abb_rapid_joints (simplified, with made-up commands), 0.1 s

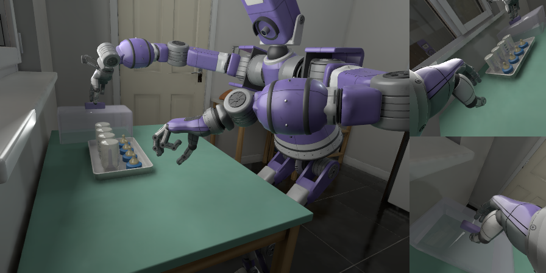R joints 133 40 -113 53 -112 81 -73, 672 -455 941, 17 0 -98, 3 -100 1, 38, tips 15 21 124, 24 74 125, 6 74 125, -10 40 66. L joints 117 64 -99 122 41 -30 48, 539 125 898, 29 -21 -93, -75 55 -36, 40, tips 15 -20 124, 24 -75 125, 7 -74 125, -10 -40 66. Torso joints 354. Base. Camera 750 677 1142, -46 -83 -30, -88 47 7
T_ROB_R: MoveAbsJ [133.3,40.1,-113.5,52.8,-112.0,81.4,-73.3], v10, fine, tool0;
T_ROB_R: g_MoveTo 38.2;
T_ROB_R: Set_thumb [15.0,20.7,124.4];
T_ROB_R: Set_index [23.6,73.7,125.5];
T_ROB_R: Set_middle [6.0,74.2,125.1];
T_ROB_R: Set_ring [-10.0,40.4,66.1];
T_ROB_L: MoveAbsJ [117.1,64.2,-99.3,121.5,41.0,-29.6,48.4], v10, fine, tool0;
T_ROB_L: g_MoveTo 39.8;
T_ROB_L: Set_thumb [15.0,-19.7,124.1];
T_ROB_L: Set_index [24.0,-74.6,125.4];
T_ROB_L: Set_middle [6.8,-74.5,125.1];
T_ROB_L: Set_ring [-10.3,-40.4,65.6];
Set_torso [353.7];
Set_base [0.0,0.0,0.0];

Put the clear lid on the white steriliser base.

T_ROB_R: MoveAbsJ [132.0,40.2,-113.6,53.0,-112.2,80.5,-72.2], v100, fine, tool0;
T_ROB_R: g_MoveTo 30.5;
T_ROB_R: Set_thumb [15.4,25.5,123.4];
T_ROB_R: Set_index [23.5,69.9,125.0];
T_ROB_R: Set_middle [6.0,70.3,124.6];
T_ROB_R: Set_ring [-10.0,40.4,65.1];
T_ROB_L: g_MoveTo 40.0;
T_ROB_L: Set_thumb [14.9,-20.1,124.1];
T_ROB_L: Set_index [24.0,-74.1,125.4];
T_ROB_L: Set_middle [6.7,-74.1,125.1];
T_ROB_L: Set_ring [-10.4,-40.9,65.4];
